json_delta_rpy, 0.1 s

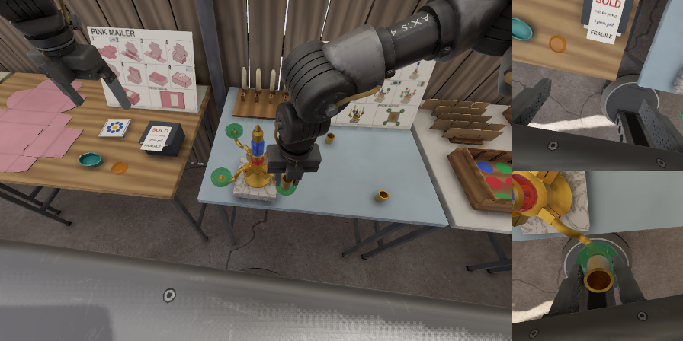R 393 -37 176, 0 0 -100, 15 -99 0, 36. L 474 421 314, 0 0 -100, 0 -100 0, 110. Base. Camera 120 9 634, 54 7 -84, 12 -99 0

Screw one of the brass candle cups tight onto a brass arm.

{"right": {"position": {"x": -0.1, "y": -0.1, "z": -0.8}, "rotation": {"roll": -0.1, "pitch": 0.0, "yaw": 12.9}}}
